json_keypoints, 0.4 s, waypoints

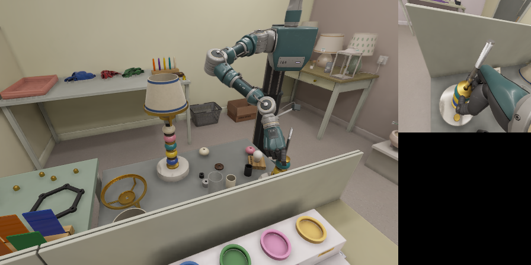R 637 -105 168, 6 39 -92, 98 -18 -1, 25, tips 17 20 107, 16 75 108, 6 45 63, -10 43 56, -22 42 51. Base. Camera 1259 -374 659, -85 -9 -52, -9 100 -1
{"arm": {"points": [629.1, -152.2, 277.7, 614.7, -100.9, 167.9, 659.0, -108.8, 167.6], "thumb": [17.2, 20.2, 106.8], "index": [16.2, 75.0, 107.7], "middle": [6.3, 45.3, 62.6], "ring": [-9.9, 43.1, 56.1], "little": [-21.7, 41.5, 50.6]}, "base": [0.0, 0.0, 0.000]}

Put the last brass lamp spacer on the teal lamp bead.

{"arm": {"points": [629.3, -150.5, 278.6, 614.6, -100.5, 168.0, 660.1, -108.6, 168.0], "thumb": [16.2, 14.7, 121.4], "index": [13.7, 88.5, 123.0], "middle": [6.3, 44.3, 67.2], "ring": [-9.9, 41.6, 58.6], "little": [-21.2, 41.1, 51.5]}, "base": [0.1, 0.0, 0.001]}
